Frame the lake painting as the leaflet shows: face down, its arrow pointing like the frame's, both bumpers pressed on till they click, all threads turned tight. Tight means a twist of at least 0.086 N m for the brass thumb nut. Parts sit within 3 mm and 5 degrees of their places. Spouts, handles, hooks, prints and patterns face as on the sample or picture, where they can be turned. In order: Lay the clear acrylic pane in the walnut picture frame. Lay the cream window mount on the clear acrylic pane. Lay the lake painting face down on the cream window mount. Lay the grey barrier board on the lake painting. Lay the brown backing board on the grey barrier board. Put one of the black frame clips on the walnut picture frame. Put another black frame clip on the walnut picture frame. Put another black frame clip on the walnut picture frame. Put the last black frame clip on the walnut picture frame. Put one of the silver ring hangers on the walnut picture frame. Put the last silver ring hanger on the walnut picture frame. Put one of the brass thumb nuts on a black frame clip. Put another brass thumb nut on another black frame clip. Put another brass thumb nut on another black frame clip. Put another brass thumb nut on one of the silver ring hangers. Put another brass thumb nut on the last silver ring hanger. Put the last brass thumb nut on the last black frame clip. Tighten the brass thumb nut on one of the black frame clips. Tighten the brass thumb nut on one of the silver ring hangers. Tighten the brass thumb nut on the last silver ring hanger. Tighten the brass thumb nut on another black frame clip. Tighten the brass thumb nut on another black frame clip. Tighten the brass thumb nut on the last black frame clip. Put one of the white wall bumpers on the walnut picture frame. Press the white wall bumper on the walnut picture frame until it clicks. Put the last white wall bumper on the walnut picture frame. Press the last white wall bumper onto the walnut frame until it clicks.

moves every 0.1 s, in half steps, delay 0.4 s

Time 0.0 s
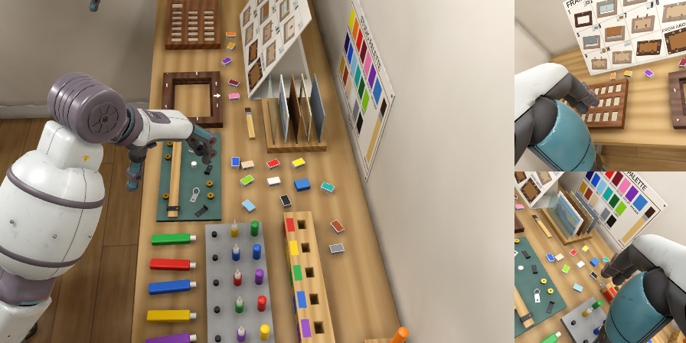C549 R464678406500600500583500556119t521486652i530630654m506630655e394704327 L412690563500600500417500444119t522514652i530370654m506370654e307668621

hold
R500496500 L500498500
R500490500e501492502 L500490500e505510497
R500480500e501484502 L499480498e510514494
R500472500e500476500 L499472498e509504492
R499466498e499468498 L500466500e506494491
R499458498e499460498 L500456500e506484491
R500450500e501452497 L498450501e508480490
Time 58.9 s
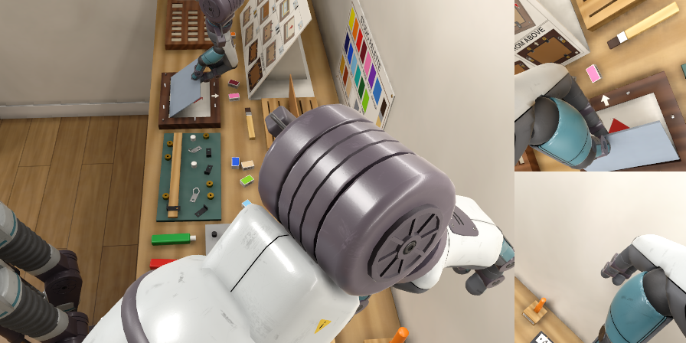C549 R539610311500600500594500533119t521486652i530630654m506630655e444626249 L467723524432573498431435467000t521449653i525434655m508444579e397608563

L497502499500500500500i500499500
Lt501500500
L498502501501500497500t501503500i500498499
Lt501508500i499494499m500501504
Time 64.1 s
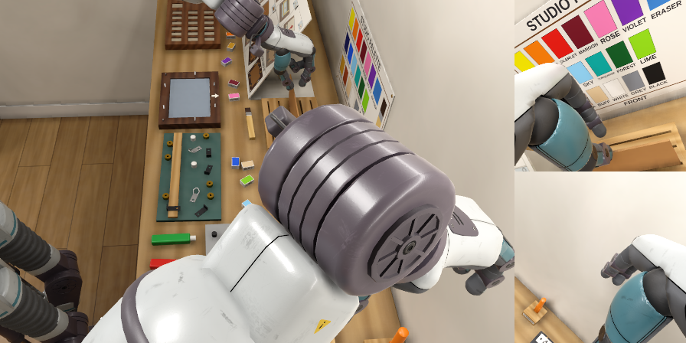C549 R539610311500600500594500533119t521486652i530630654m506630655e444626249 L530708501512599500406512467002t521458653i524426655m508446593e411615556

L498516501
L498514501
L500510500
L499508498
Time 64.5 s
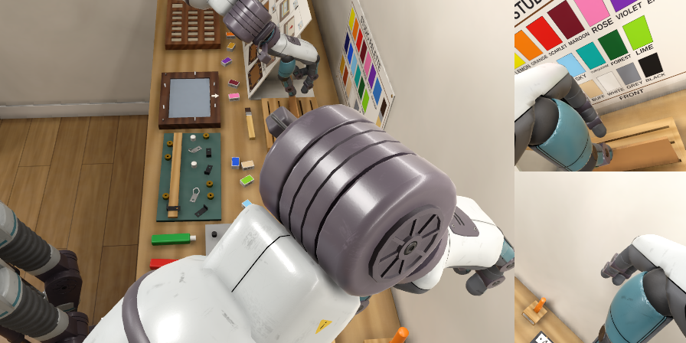C549 R539610311500600500594500533119t521486652i530630654m506630655e444626249 L532713501508600501406508467002t521458653i524426655m508446593e415617554

hold
hold
Lt500499500i500502500
Lt501495500i501506500
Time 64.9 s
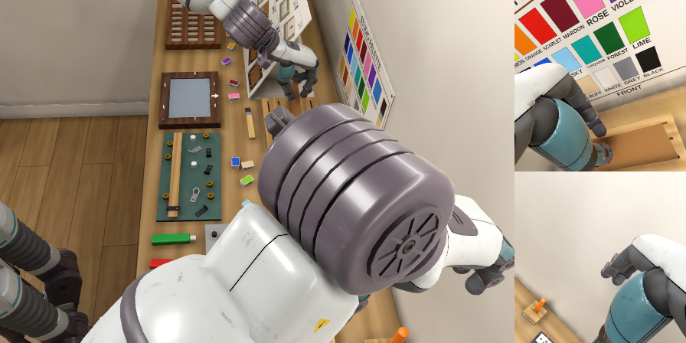C549 R539610311500600500594500533119t521486652i530630654m506630655e444626249 L532716501508600501406508467002t521458653i524426655m508446593e415618553

hold
Lt500496500i501506500
Lt500496500i501505500
hold
Lt500496499i501507498
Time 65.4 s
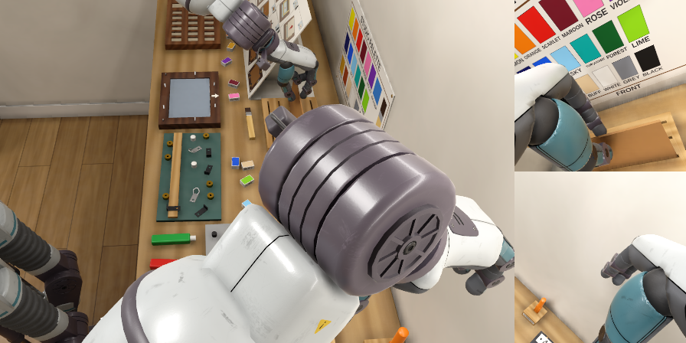C549 R539610311500600500594500533119t521486652i530630654m506630655e444626249 L532716501508600501406508467000t521456653i524429655m508446593e415618553

Lt502485494i503518492m500500497
Lt503473488i505528486m500501496
Lt504469486i506531484
Lm501500496
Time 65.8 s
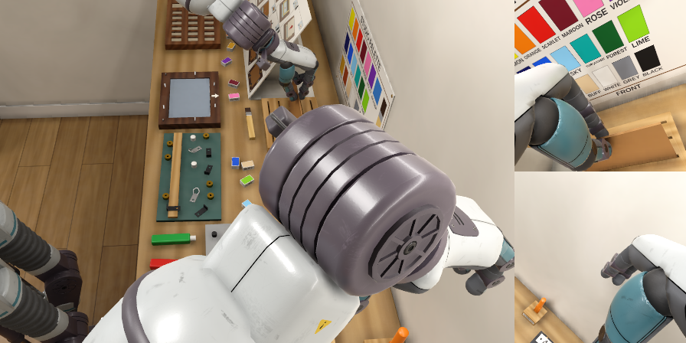C549 R539610311500600500594500533119t521486652i530630654m506630655e444626249 L532716501508600501406508467000t522453653i525432656m508446593e415618553

L500496500i506530485m501500496
L498492501m500500496
L496484500501500497500t505471487m500500496
L494476499500500496500
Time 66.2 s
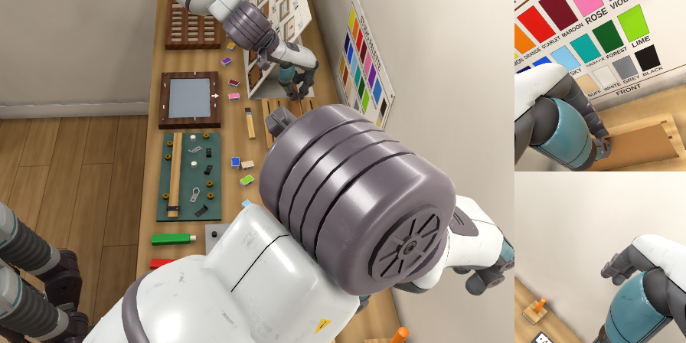C549 R539610311500600500594500533119t521486652i530630654m506630655e444626249 L532716501508600501406508467000t521451652i525435655m508447589e415618553

L496466500m500500496
L497462499
L500466500m500499497
L500478500
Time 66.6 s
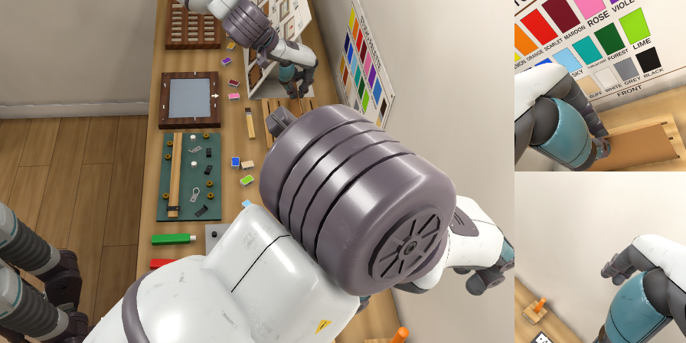C549 R539610311500600500594500533119t521486652i530630654m506630655e444626249 L531714501509600501406509467000t521451652i525435655m509446584e413617554

L500488500
Lm500499499
hold
hold
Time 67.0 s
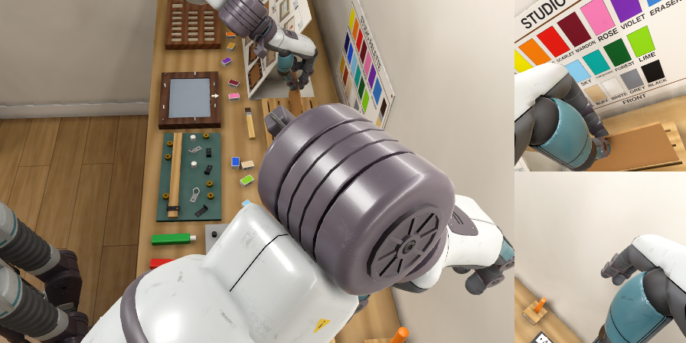C549 R539610311500600500594500533119t521486652i530630654m506630655e444626249 L531707501510599500406510467000t521451652i525435655m509446580e412614556

L492494495500500504500
L482490490499500510500
L466486490498498520500e506468501
L450486495499496529500e504460502
L436488507498496534500e496462505
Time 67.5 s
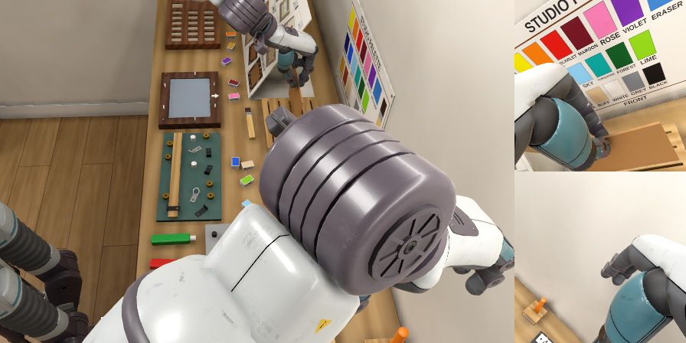C549 R539610311500600500594500533119t521486652i530630654m506630655e444626249 L530706501510600500406509467000t521451652i525435655m509445579e412613556

L428496521496496540500
L424506537496496543500
L425514546496496543500
L426520552494498544500
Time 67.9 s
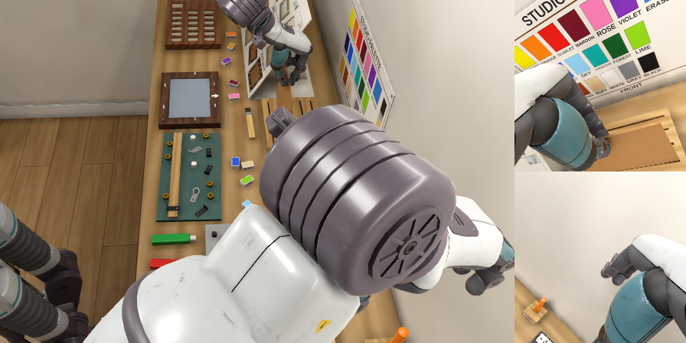C549 R539610311500600500594500533119t521486652i530630654m506630655e444626249 L521703500494600500406494465000t521451652i525435655m509445579e411606557

L428524551495500545500
L427528549496502543500
L425530546495504538500
L421532539497504530500e480506510
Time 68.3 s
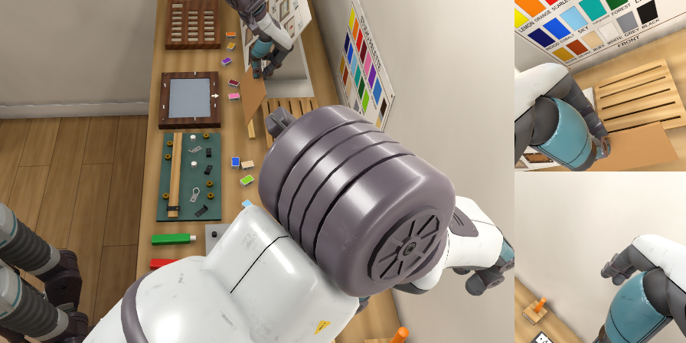C549 R539610311500600500594500533119t521486652i530630654m506630655e444626249 L503704508465593497414466463000t521451652i525435655m509445579e407603559

L420532535498504520500e471504513
L424530525498504513500
L433526518500504507500
L451520509
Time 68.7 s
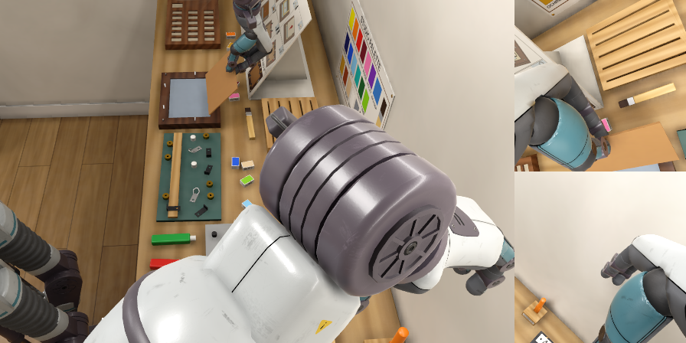C549 R539610311500600500594500533119t521486652i530630654m506630655e444627249 L486710519439579495427441466000t521451652i525435655m509445579e404604560

L470512504
L487506501498500501500
Lt506471487
hold
